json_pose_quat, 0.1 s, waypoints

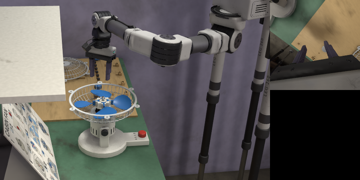R 649 -238 152, 7 7 -99, 59 -81 -2, 58. Base. Camera 1358 1205 930, -46 -76 -46, -86 50 4
{"arm": {"position": [0.649, -0.238, 0.152], "rotation": [0.023, -0.950, -0.307, -0.046], "gripper": 0.058}, "base": [0.000, 0.000, 0.000]}

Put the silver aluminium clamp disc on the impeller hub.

{"arm": {"position": [0.629, -0.281, 0.109], "rotation": [0.008, -0.965, -0.262, -0.022], "gripper": 0.063}}
